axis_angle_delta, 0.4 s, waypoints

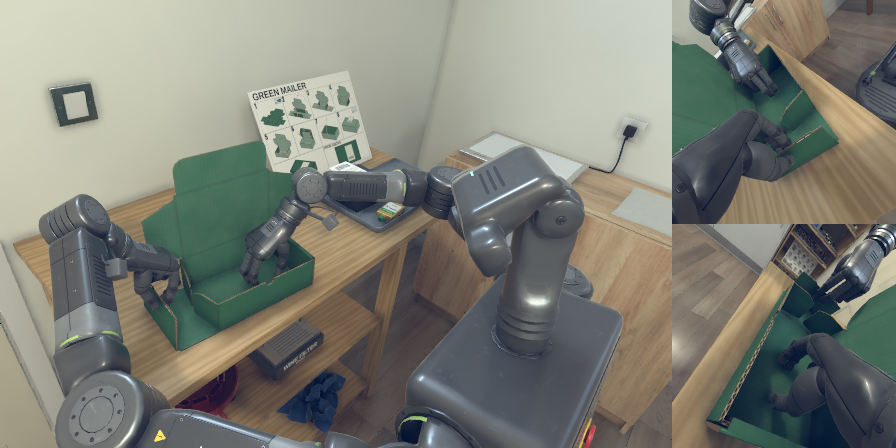R 559 -44 878, 4 1 -100, 17 99 1, 42, tips 15 19 125, 23 75 125, 6 75 125, -10 41 67, -21 39 60. L 600 180 925, 0 6 -100, 14 99 6, 0, tips 15 -39 124, 24 -52 125, 6 -52 125, -10 -40 63, -21 -39 56. Base. Camera 10 451 1531, 50 -66 -56, -75 -65 9

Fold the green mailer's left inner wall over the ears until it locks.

right position: 0.0 0.0 -0.9; rotation: 0.95 0.27 0.18 0.6; gripper: 4.1; thumb: 0.0 0.1 -0.1; index: 0.0 -0.1 0.0; middle: 0.0 0.0 0.0; ring: 0.0 0.0 0.0; little: 0.0 0.0 0.0
left position: -0.1 -1.4 2.1; rotation: -0.73 -0.68 -0.09 0.5; gripper: 0.0; thumb: 0.2 -1.8 -0.8; index: -0.2 1.0 -0.4; middle: -0.1 0.8 -0.4; ring: 0.0 0.0 -0.4; little: 0.0 0.0 -0.2
base: 0.0 0.0 0.0
